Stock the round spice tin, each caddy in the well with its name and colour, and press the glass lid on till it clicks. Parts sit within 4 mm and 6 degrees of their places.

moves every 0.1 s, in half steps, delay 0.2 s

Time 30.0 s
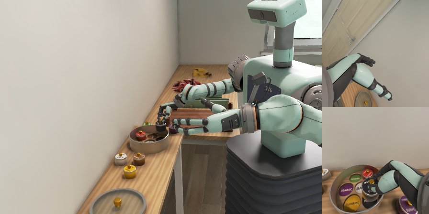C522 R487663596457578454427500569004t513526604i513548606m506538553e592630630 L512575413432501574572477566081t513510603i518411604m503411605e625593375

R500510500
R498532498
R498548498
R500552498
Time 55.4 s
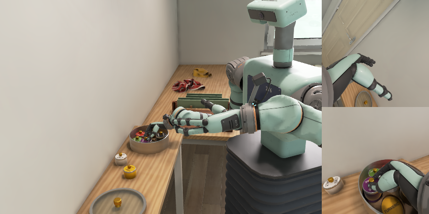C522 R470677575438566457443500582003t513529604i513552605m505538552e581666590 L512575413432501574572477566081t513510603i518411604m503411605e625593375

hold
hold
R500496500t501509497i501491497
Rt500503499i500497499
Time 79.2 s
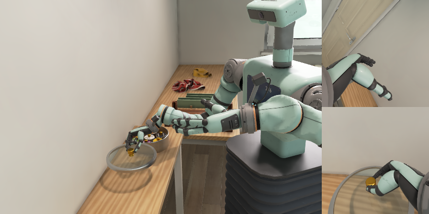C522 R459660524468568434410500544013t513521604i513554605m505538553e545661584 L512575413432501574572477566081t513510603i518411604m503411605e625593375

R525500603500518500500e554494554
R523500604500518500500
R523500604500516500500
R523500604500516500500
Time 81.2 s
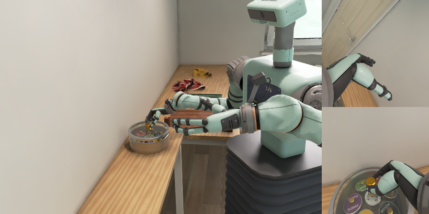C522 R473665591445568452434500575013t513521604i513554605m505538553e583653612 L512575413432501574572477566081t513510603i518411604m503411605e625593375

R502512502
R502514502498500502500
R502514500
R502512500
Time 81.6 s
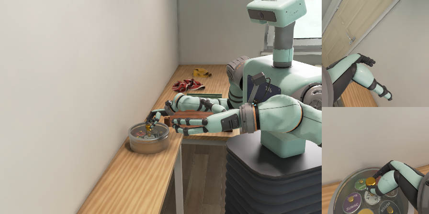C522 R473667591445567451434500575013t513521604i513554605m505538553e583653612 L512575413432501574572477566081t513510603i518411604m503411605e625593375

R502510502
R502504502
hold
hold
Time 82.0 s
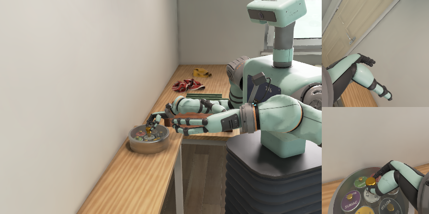C522 R473671591444567451434500575013t513521604i513554605m505538553e584654610 L512575413432501574572477566081t513510603i518411604m503411605e625593375

hold
R500500500t501512497i501489497
R500502500t500501500i500499500
R500502500t500499500i500501500
R500504500t500499500i501501500
R500504500t499498500i500501500
R500504500t500497500i500502500
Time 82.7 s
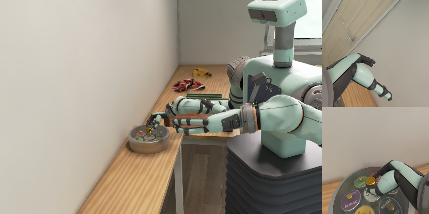C522 R473671591444567451434500575015t514519605i513556606m505538553e585654610 L512575413432501574572477566081t513510603i518411604m503411605e625593375

R500506500t500492499i500509499m500499503
R500506500t500492500i500511500m500500505
R500506498t499496500i500508500m500500505
R500508498i500503500m500500505
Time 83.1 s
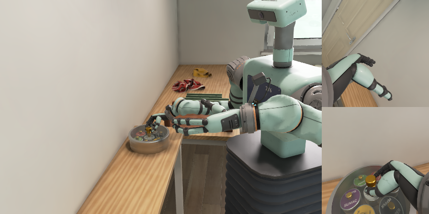C522 R473673591444567451434500575023t513514604i513562605m505537555e585655609 L512575413432501574572477566081t513510603i518411604m503411605e625593375

R500510500m500500504
R500516498m500500503
R498520498
R493526497
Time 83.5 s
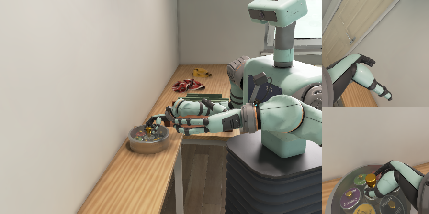C522 R473674591444566451434499575028t515512604i514568606m505537561e585655609 L513575413432501574572477566081t513510603i518411604m503411605e625593375

R491530497t495499500m500500501
R491532495t494499500
Rt492498500i497498500
Rt494502500i496497500
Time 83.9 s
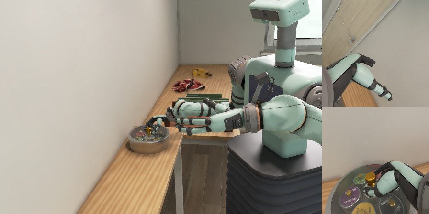C522 R473675591443566451434498575028t518513604i516569605m505537562e585656608 L514575413432500574572477566081t513510603i518411604m503411605e625593375

Rt495506500i497492500m500500498
Rt495509499i497490499m500500497
Rt495508499
Rt495507499m500500497
Rt495505500i497492500
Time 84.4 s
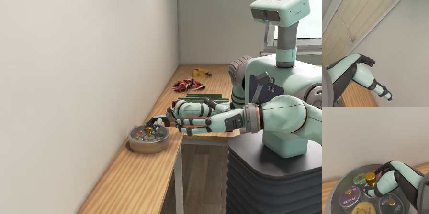C522 R474675591442565451434498575027t518514604i516569605m505537561e585656608 L514575413432500574572477566081t513510603i518411604m503411605e624593375

Rt494504500i497493500m500500497
R489526496t494506500
R493512497i497492499m500500497
R498496500t494507499i497491499
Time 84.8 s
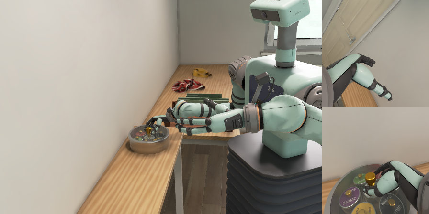C522 R473675591442565452434497575026t519515604i516569605m505537558e585657607 L514575413432500574572477566081t513510603i518411604m503411605e624593375

R496486501m500500498
R496482501t497506499i499492499m500501498
R500484502t499506499i500494499e492490512
Rt501507499i500496500
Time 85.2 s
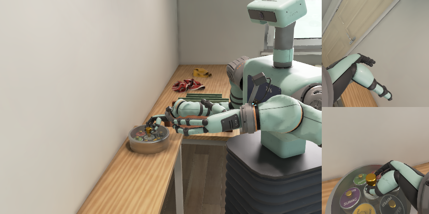C522 R473674591444567451434500575017t514520604i513562605m505537555e585656608 L512575413432501574572477566081t513510603i518411604m503411605e625593375

Rt501508499i500497500
R500498502i500496500
Rt501507499i501495499
Rt501508499i501495499
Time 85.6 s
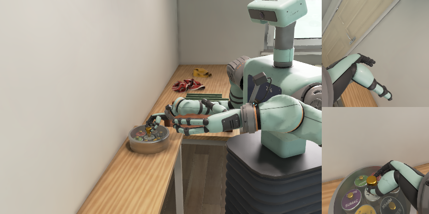C522 R473672591444567451434500575015t512521604i513558604m505538553e584655610 L512575413432501574572477566081t513510603i518411604m503411605e625593375

hold
hold
R500494502i500495499
R498492502t500508498
R498490502
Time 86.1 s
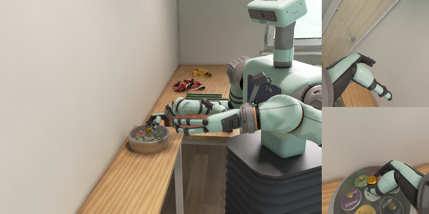C522 R473672591444567451434500575014t513521604i514557604m505538553e584655610 L512575413432501574572477566081t513510603i518411604m503411605e625593375

R500490502
Rt503509498
hold
hold
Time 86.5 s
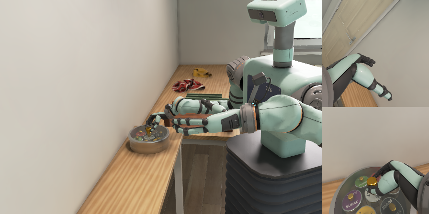C522 R472671591444567451434500575014t511520604i513556604m505538553e584655610 L512575413432501574572477566081t513510603i518411604m503411605e625593375

Rt501504499i500498499
Rt499500500i500499500
Rt500499500i500501500
R502490502t500499500i500502500
R502476502t500498500i500503500
R502460502t500497500i500503500
R503442504t501491500i500509501m500499503
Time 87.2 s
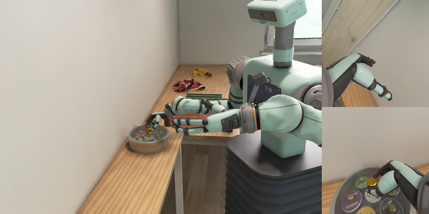C522 R472670591444567451434500575017t511519605i513557604m505538553e584654610 L512575413432501574572477566081t513510603i518411604m503411605e625593375

R507426507t501487500i500515501m500500505
R519418515t501484500i500518501m500500505
R533418527t501483500i500518500m500500505
R545438539t501484498i500515498m500499504
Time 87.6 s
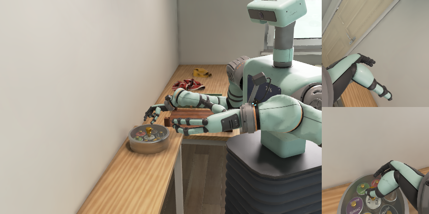C522 R473658592444567451434500575029t511511605i513567605m505537556e582651614 L512575413432501574572477566081t513510603i518411604m503411605e625593375

R552462544m500499503
R550476542
R540484536m500500501
R524492520t500499500
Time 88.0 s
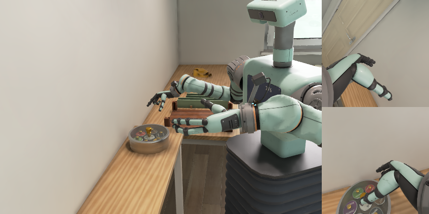C522 R482645599444567451434500575058t513492604i512587604m505537561e589642622 L512575413432501574572477566081t513510603i518411604m503411605e625593375

hold
hold
hold
hold
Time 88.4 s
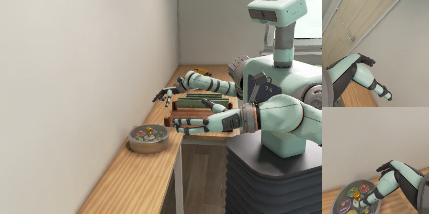C522 R488643604444567451434500575061t512490603i512588604m505537562e596639623 L512575413432501574572477566081t513510603i518411604m503411605e625593375

hold
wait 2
R500498498
hold
hold
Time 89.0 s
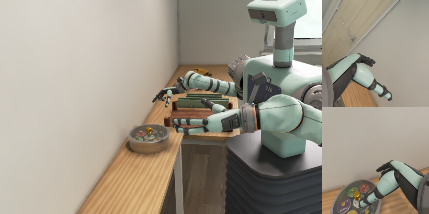C522 R488643604444567451434500575061t512489603i512588604m505537562e596639623 L512575413432501574572477566081t513510603i518411604m503411605e625593375

hold
R502498502
hold
hold
R500498500
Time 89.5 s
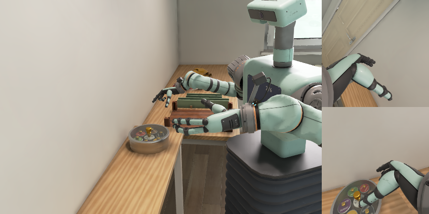C522 R488643604444567451434500575061t512489603i512588604m505537562e596639623 L512575413432501574572477566081t513510603i518411604m503411605e625593375

hold
hold
hold
hold
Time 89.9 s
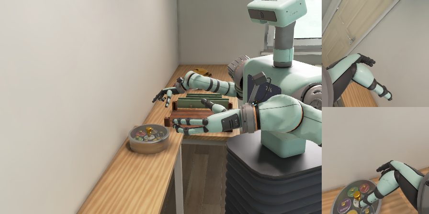C522 R488643604444567451434500575061t512489603i512588604m505537562e596639623 L512575413432501574572477566081t513510603i518411604m503411605e625593375

hold
hold
hold
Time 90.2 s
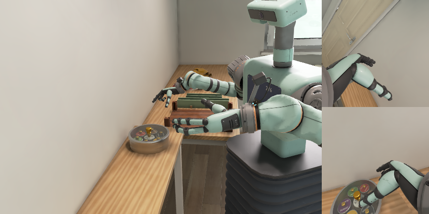C522 R488643604444567451434500575061t512489603i512588604m505537562e596639623 L512575413432501574572477566081t513510603i518411604m503411605e625593375

hold
hold
hold
hold
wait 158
done
